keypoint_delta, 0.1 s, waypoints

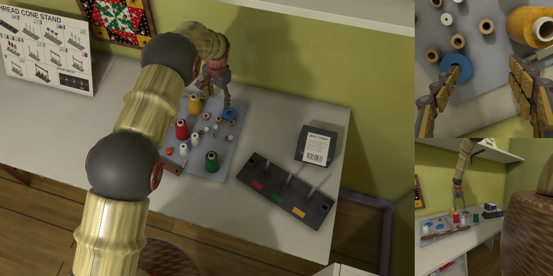R -8 1033 738, 0 100 0, -74 0 67, 72. Base. Camera 1931, -4 87 49, 100 4 0

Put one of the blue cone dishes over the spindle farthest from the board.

R528500485508501509492501489 B500501501
